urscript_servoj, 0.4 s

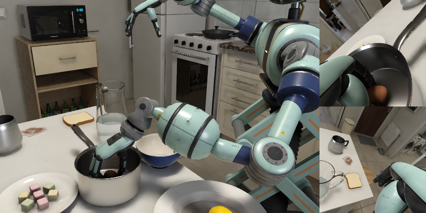R joints 116 14 -83 83 -102 93 -112, 576 13 366, 0 0 -100, 100 0 0, 96, tips 15 -12 123, 21 106 124, 4 106 125, -13 107 122. L joints 32 53 -21 98 33 -82 45, 588 452 36, 1 0 -100, -89 -46 -1, 35, tips 15 -22 125, 21 -71 125, 4 -73 125, -12 -66 122. Torso joints 279. Camera 359 1085 500, 13 -92 -37, -99 -14 0
servoj([2.0212, 0.2468, -1.4407, 1.4547, -1.7808, 1.6250, -1.9535]) # right
rq_move(0) # right
set_thumb([0.015, -0.012, 0.123]) # right
set_index([0.021, 0.106, 0.124]) # right
set_middle([0.004, 0.106, 0.125]) # right
set_ring([-0.013, 0.107, 0.122]) # right
servoj([0.5553, 0.9200, -0.3617, 1.7119, 0.5726, -1.4250, 0.7910]) # left
rq_move(162) # left
set_thumb([0.015, -0.022, 0.125]) # left
set_index([0.021, -0.071, 0.125]) # left
set_middle([0.004, -0.073, 0.125]) # left
set_ring([-0.012, -0.066, 0.122]) # left
set_torso([0.279])

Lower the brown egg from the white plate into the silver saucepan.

servoj([0.5463, 0.9158, -0.3641, 1.7048, 0.5653, -1.4110, 0.7927]) # left
rq_move(201) # left
set_thumb([0.016, -0.029, 0.123]) # left
set_index([0.021, -0.067, 0.124]) # left
set_middle([0.004, -0.069, 0.125]) # left
